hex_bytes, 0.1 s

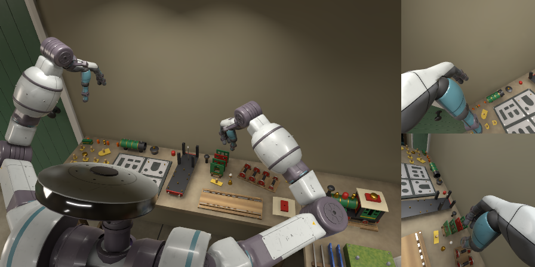R 138 855 950, 7 100 -5, -40 7 91, 33, tips 22 28 154, 34 81 155, 9 82 155. L -468 639 1060, 0 100 0, -21 0 -98, 119, tips 22 14 152, 33 -129 154, 9 -130 154. Base. Camera 1115, 0 64 77, 100 -1 0

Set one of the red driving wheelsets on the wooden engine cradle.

77A8108958237F374EC1380081F7F47FA7EE7FA8007E87F3800800800800800800000800800800800800800800800800800800800
